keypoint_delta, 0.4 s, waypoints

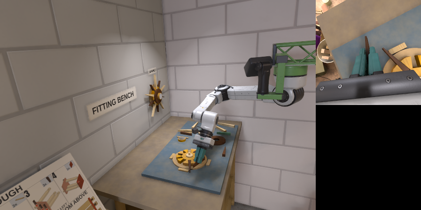R 152 572 893, -41 80 -43, -72 1 69, 9. Base. Camera 679, -3 28 96, 100 9 0

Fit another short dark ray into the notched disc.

R422510581449500558478499555 B500500500
